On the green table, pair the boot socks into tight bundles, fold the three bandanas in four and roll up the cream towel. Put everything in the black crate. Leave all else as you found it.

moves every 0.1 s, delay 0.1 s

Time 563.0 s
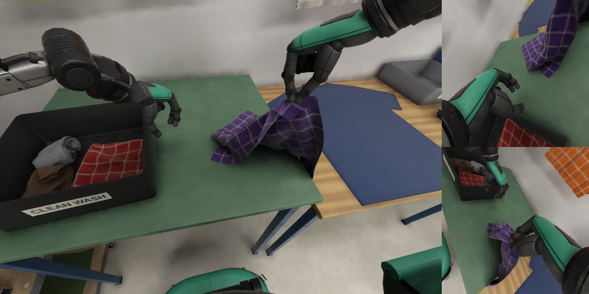C549 R536543322500600500424500565000t517540625i524550625m507549626r490543556l478542551e622526267 L468574332500600500446500416035t515478624i524428626m506428625r490460566l479461559e386529259 E488543

R503502501501501500500 L522511504500513500500i500501500
R504503500 L527514504500515500500
R504504500 L529516504500516500500
R505505501 L530518503500516500500
R505506501 L529519504500515499500
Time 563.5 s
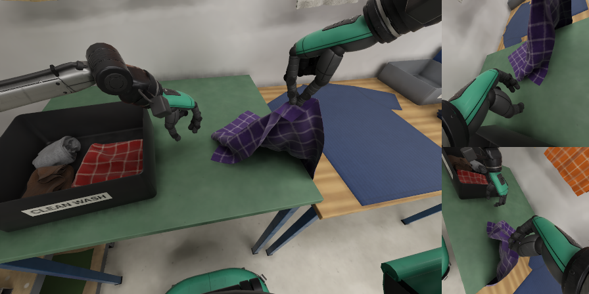C549 R537545323500600501425500566000t517540625i524550625m507549626r490543556l478542551e623527265 L480581333499600500428500431033t515478624i524429626m506429625r490460566l479461559e392533267 E488543

R505506501 L528520503501514498500e517509515
R504506500 L527521503501513498500
R504506500 L524520502502511498500
R504506501 L521518501502509497500
R503505501 L515514501502507497500
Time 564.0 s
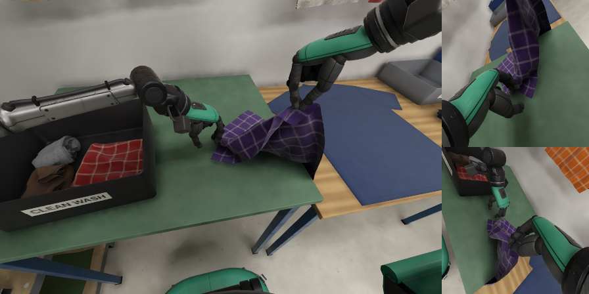C549 R539548323500600500425500566000t517540625i524550625m507549626r490543556l478542551e624527262 L494591335502600501414502449033t515478624i524429626m506429625r490460566l479461559e402538275 E488543

R502503500 L510510501501505498500
L505505501
hold
R500500500
hold
hold
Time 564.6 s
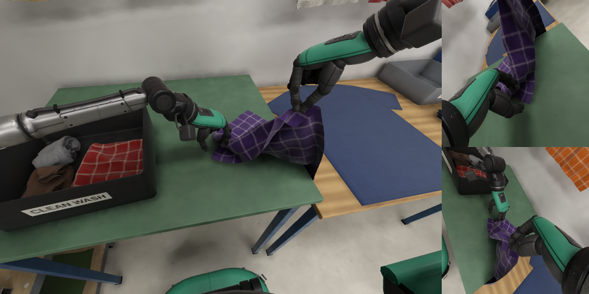C549 R540550323500600500425500566000t517540625i524550625m507549626r490543556l478542551e624527261 L498595335505600502411505454033t515478624i524429626m506429625r490460566l479461559e405542276 E488543

hold
L500502499500501500500
L500505498500503501500
L501509497500505501500
L502511497499506501500
L503513497499506502500
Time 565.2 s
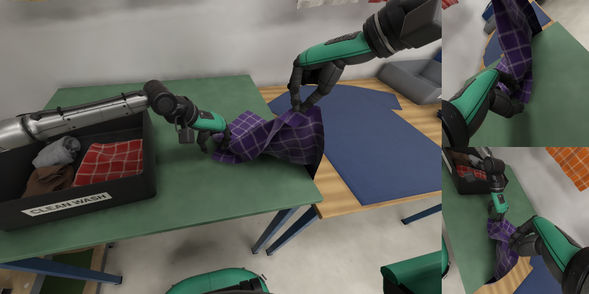C549 R540550323500600500425500566000t517540625i524550625m507549626r490543556l478542551e624527261 L498597334504600502409504458033t515478624i524429626m506429625r490460566l479461559e405543276 E488543

L505512499499506502500
L510509501499505502500
L513505504500504502500
L512505504
L509506504500501501500
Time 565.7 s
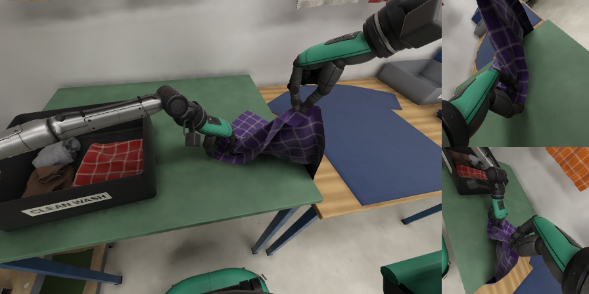C549 R540550323500600500425500566000t517540625i524550625m507549626r490543556l478542551e624527261 L502602335500600500406500466033t515478624i524429626m506429625r490460566l479461559e410545279 E488543

L505506502
L502504501
L500503501
hold
hold
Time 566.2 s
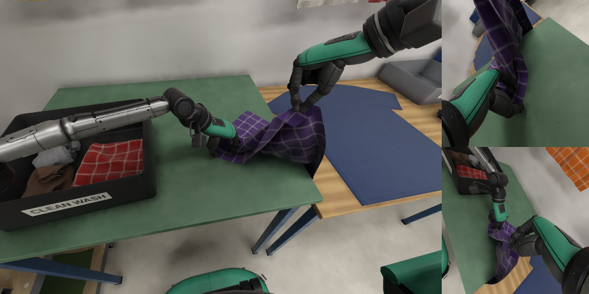C549 R540550323500600500425500566000t517540625i524550625m507549626r490543556l478542551e624527261 L504604336500600500406500467033t515478624i524429626m506429625r490460566l479461559e413546280 E488543

hold
L500500499
L500502499
L500503500
L500504500
L500504500
L500504500
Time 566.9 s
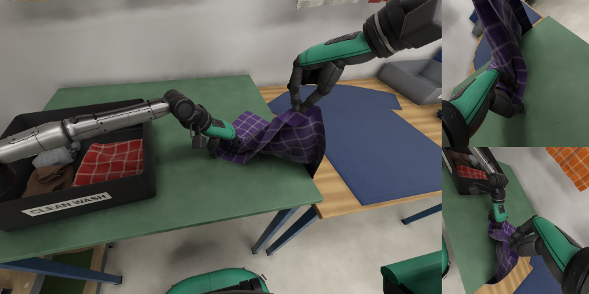C549 R540550323500600500425500566000t517540625i524550625m507549626r490543556l478542551e624527261 L504605336500600500406500467033t515478624i524429626m506429625r490460566l479461559e413547280 E488543

L499504500
Li500499500
L499504500
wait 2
L499504500500500500500
L499504500500500499500i500499500
Lt500499500
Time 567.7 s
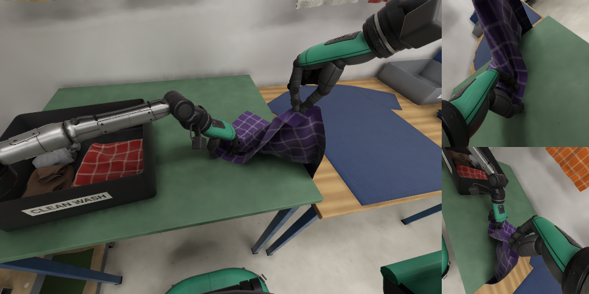C549 R540550323500600501425500566000t517540625i524550625m507549626r490543556l478542551e624527261 L504606336501600500406501467033t515478624i524430625m506429625r490460566l479461559e413548280 E488543

L499504500500500499500i500499500
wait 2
L500503499
hold
Lt500500501
hold
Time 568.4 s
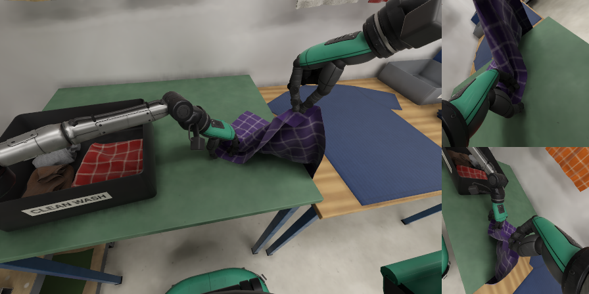C549 R540550323500600501425500566000t517540625i524550625m507549626r490543556l478542551e624527261 L504606336502600501406502467033t515477624i524429625m506429625r490460566l479461559e413548280 E488543

hold
L500504500t500501500
L500504500500500500500
L500504500500500501500
hold
L500503500
Li500501500
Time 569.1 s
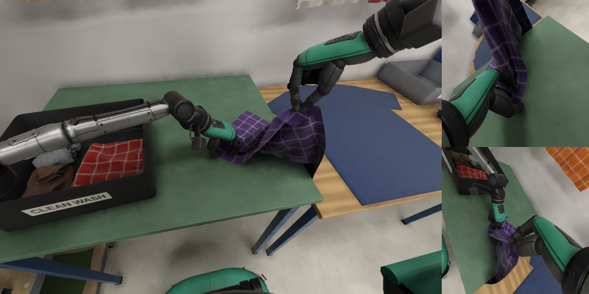C549 R540550323500600501425500566000t517540625i524550625m507549626r490543556l478542551e624527261 L504606336501600501406501467033t515477624i524430625m506429625r490460566l479461559e413548280 E488543

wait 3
Lt500497500i500503500m500503500
Lt500495500i500504500m500505500
Li500504500
Lt500494500i500504500m500505500
Lt500494500i500504500m500505500
Lt500493499i500504500m500505500
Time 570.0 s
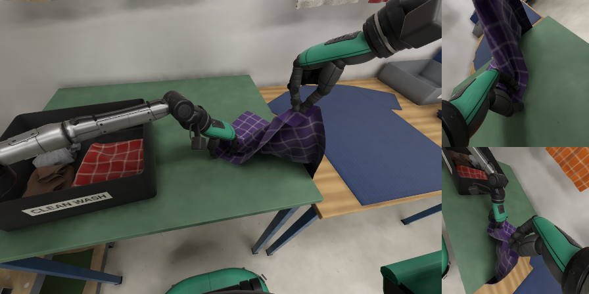C549 R540550323500600501425500566000t517540625i524550625m507549626r490543556l478542551e625527261 L504606336501600500406501467025t515476625i524435625m506435625r490460566l479461559e413548280 E488543

Lt500492499i500504500m500505500
Li500504500m500505500
Lt500494500i500505500m500505500
Lt500495500i500505500m500505500
Lt500494500i500505500m500505500
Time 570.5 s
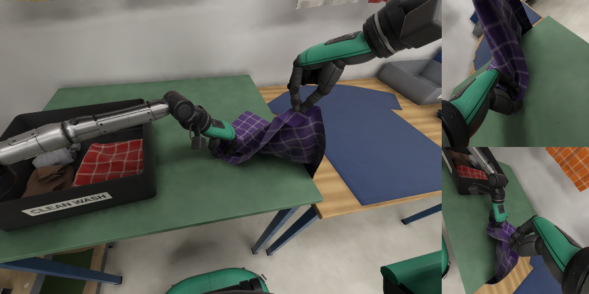C549 R540550323500600501425500566000t517540625i524550625m507549626r490543556l478542551e624527261 L504606336501600501406501467012t515470625i524441625m506443625r490460566l479461559e413548280 E488543

L500504500t500493499i500505500m500505500
Lt500492499i500505500m500505500
Lt500492499i500505500m500505500
Lt500493500i500505500m500505500
L500503500t500493500i500505499
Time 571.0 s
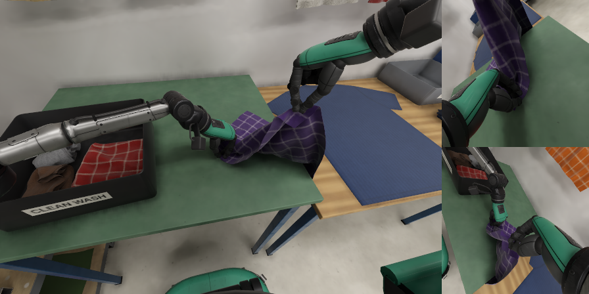C549 R540550323500600501425500566000t517540625i524550625m507549626r490543556l478542551e624527261 L504606336501600501406501467000t515464625i524448626m506451626r490460566l479461559e413548280 E488543

Lt500492500
Lt501491499
Lt501492498i500501500m500502499
Lt501489496i499503499m499504498r500500499l500500499
Lt501485495i498505498m499506497r500500497l500500497
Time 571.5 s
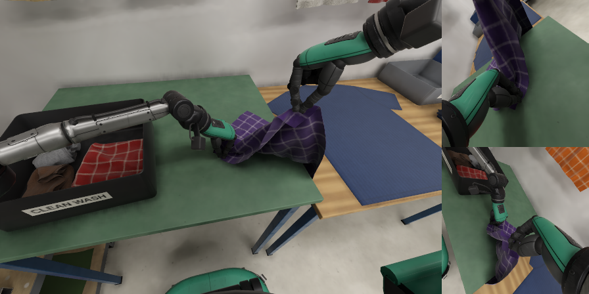C549 R540550323500600501425500566000t517540625i524550625m507549626r490543556l478542551e624527261 L504605336501600501406501467000t515460626i524452625m507452626r490460566l479461559e413548280 E488543

hold
Lr500500497l501500497
Lr500500497l501499498
Ll501499498
Lr500500497l500500498
L501504500l500500498
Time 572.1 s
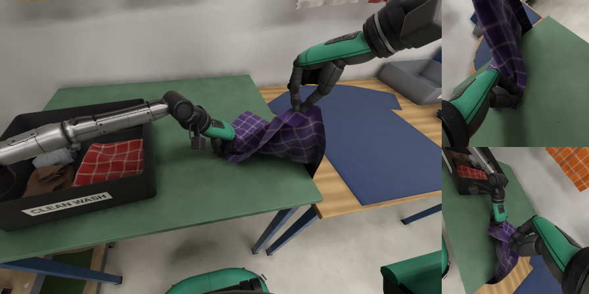C549 R540550323500600501425500566000t517540625i524550625m507549626r490543556l478542551e624527261 L504606336501600501406501467000t515458625i524452625m506454625r490460560l479460555e413548280 E488543

Lr500499497l500500498
Ll500499498
Lr500499498
Lr499499498l500499499
L500503500l500499499
Lr499499499
Lr500499499
hold
L500504500
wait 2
L499500499500499500500
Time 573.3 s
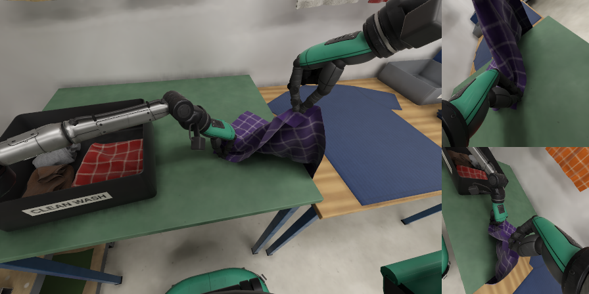C549 R540550323500600501425500566000t517540625i524550625m507549626r490543556l478542551e624527261 L504606336501600501406501467000t515458625i524452625m506454625r490457556l478458551e413548280 E488543

L498496497500498500500
L496491496500497500500
L494485495500496500500
R500499499 L492482494500495500500r500499500
L492480493499495500500
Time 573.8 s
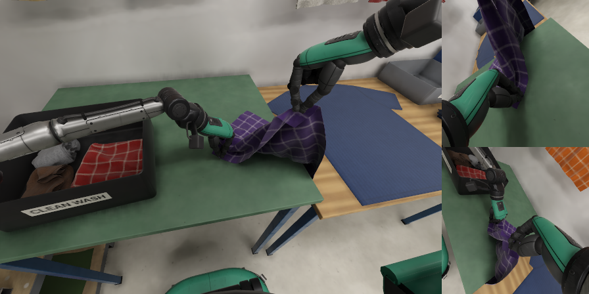C549 R540550323500600500425500566000t517540625i524550625m507549626r490543556l478542551e624527261 L502602334501600501407501462000t515458625i524452625m506453626r490457556l478458551e410546279 E488543

L492480493499494500500t500499499i499498500m500496499r500500501l500500501
L493480494499494500500r500502505l501501504
L493483494500495501500m500497500r500502507l501502506
L494485494500496501500t500495498i499502499m500501499
L495489495500497500500t500494498r500500502l500501501
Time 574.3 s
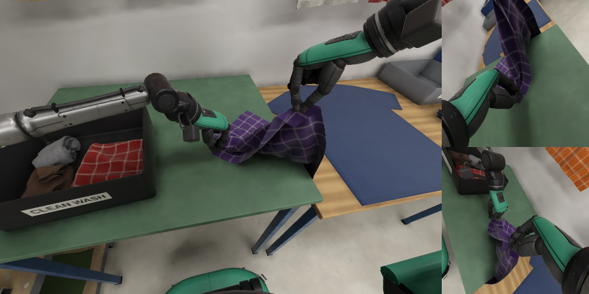C549 R540550323500600500425500566000t517540625i524550625m507549626r490543556l478542551e624527261 L498592331500600500411500454000t515458625i524449625m506450625r490459562l479460556e405541276 E488543

L497491497499498500500r500500499l500500499e496492498
L498495499r500500498
hold
L500501500500500500500
hold
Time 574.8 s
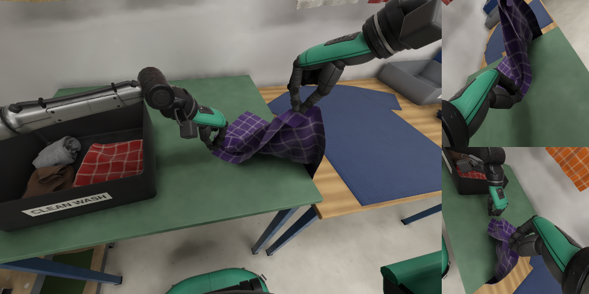C549 R540550323500600500425500566000t517540625i524550625m507549626r490543556l478542551e624527261 L497590330500600500413500452000t515457624i524449625m506450624r490459561l479460556e403539276 E488543

hold
L501500500500502500500t500496499m500501500
L502500501500506500500t500502500i500497501m500495501r500500501
L503500503500510500500t500513500i501487501m500486501r500500502l500500502
L504501504500512500500t500520500i501482500m500481501r500502503l500501504
L505501504500514500500t500518500i500483500m500484500r500501503
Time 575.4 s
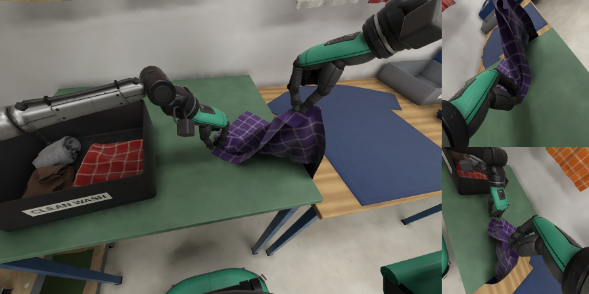C549 R540550323500600500425500566000t517540625i524550625m507549626r490543556l478542551e624527261 L498590331500600500408500460007t515463624i524442626m506441625r490459562l478460557e404540276 E488543

L505501504500515499500t500510500i499491499l500500502
L505502505500516499500r500500502
L505504505500516500500r500500501
L506505504501516500500
L506505504501516500500
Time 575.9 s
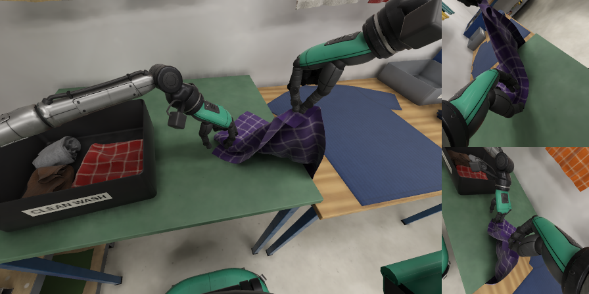C549 R540550323500600501425500566000t517540625i524550625m507549626r490543556l478542551e624527261 L500591333500600500401500486033t515477624i523429625m506429625r490460566l478461559e410543280 E488543

L507506504500516500500
L507507504500516500500
L507509504500515500500
L507511504500515500500e520503507
L507514503500513500500
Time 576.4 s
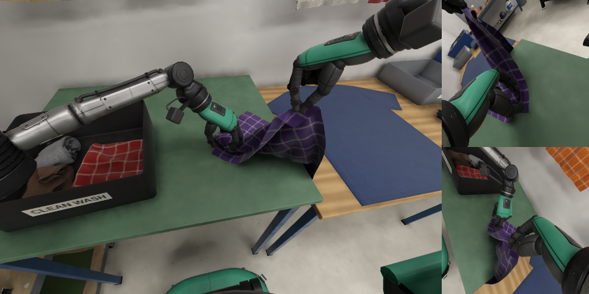C549 R540550323500600500425500566000t517540625i524550625m507549626r490543556l478542551e624527261 L504595335501600500401501514033t515477624i523429625m506429625r490460566l478461559e419546283 E488543

L505517503500510500500
L503518501
L501516501
L500512500
L499508500
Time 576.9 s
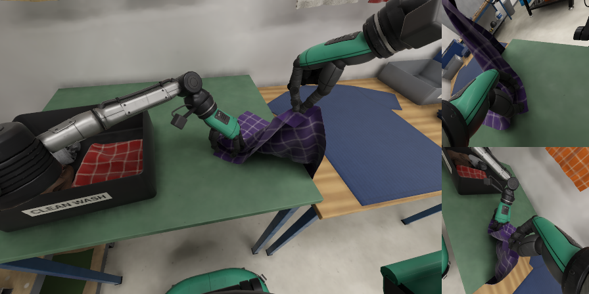C549 R540550323500600500425500566000t517540625i524550625m507549626r490543556l478542551e624527261 L506603336501600499403501525033t515477624i523429625m506429625r490460566l478461559e426549285 E488543

L500504500
hold
L500500499
hold
hold
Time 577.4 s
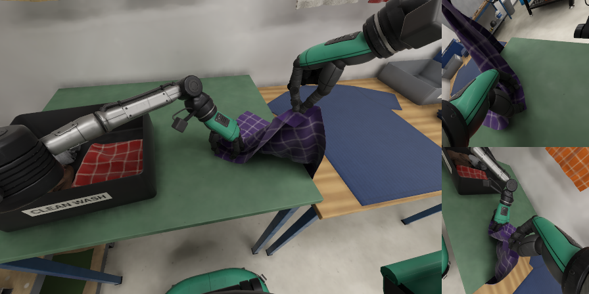C549 R540550323500600500425500566000t517540625i524550625m507549626r490543556l478542551e624527261 L506605336501600500403501525033t515477624i523429625m506429625r490460566l478461559e427550285 E488543

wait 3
L500501500
L500502500
L500504500
L500504500
L500504500
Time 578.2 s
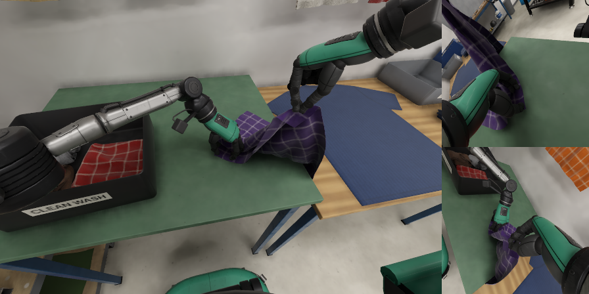C549 R540550323500600500425500566000t517540625i524550625m507549626r490543556l478542551e624527261 L506606336501600500403501525033t515477624i523429625m506429625r490460566l478461559e427551285 E488543

L500504500
Lt499500500
hold
Lt499499500
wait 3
L500504500500500501500
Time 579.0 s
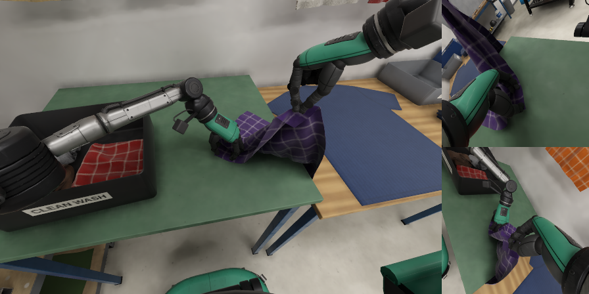C549 R540550323500600501425500566000t517540625i524550625m507549626r490543556l478542551e624527261 L506606336500600500403500525033t515478624i523430625m506429625r490460566l478461559e427551285 E488543

Li501499501
L500504500500500501500
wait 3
Li500498500
L499503500
Li500497500
hold
Lt500499500i500499500m500501500
Lt500495500i500504500m500505500
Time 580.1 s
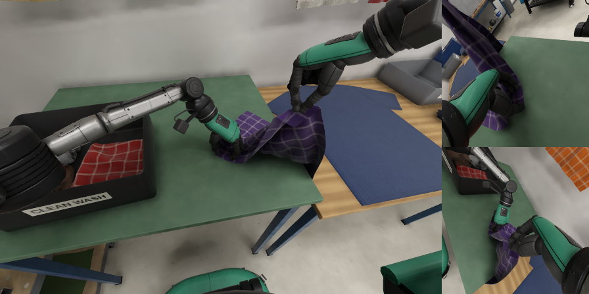C549 R540550323500600501425500566000t517540625i524550625m507549626r490543556l478542551e624527261 L506606336500600500403500525032t515477624i524429625m506429625r490460566l478461559e427551285 E488543

L499504500
Lt500495500m500504500
Lt501495500i500504500m500505500
Li500504500
Lt501495500i500504500m500505500
